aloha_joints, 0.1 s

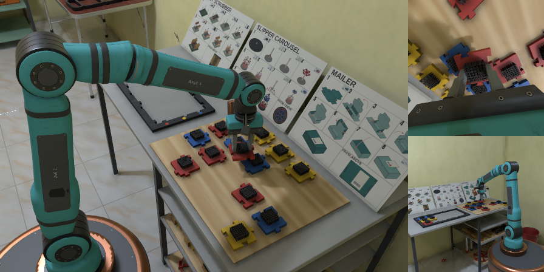R joints 19 3 110 0 66 -77, 630 -199 88, 0 -1 -100, -85 53 -1, 41. Camera -84 -807 893, 51 58 -63, 76 -66 2
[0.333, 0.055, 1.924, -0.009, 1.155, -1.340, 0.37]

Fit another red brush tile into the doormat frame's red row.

[0.203, 0.020, 1.964, -0.001, 1.150, -1.056, 0.28]
